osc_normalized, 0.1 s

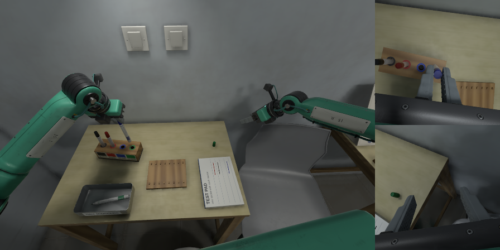R 621 -402 884, 50 38 -78, 48 -87 -11, 70. L 629 150 974, 38 -14 -91, -25 -97 5, 13. Base. Head -11 46. Camera 134 -17 1416, 68 -14 -72, -20 -98 0

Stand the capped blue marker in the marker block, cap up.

[0.000, 0.000, 0.000, 0.000, 0.000, 0.000, -0.27, -0.004, 0.041, -0.055, 0.007, -0.001, 0.010, 0.99, 0.000, 0.000, 0.000, 0.000, 0.000]
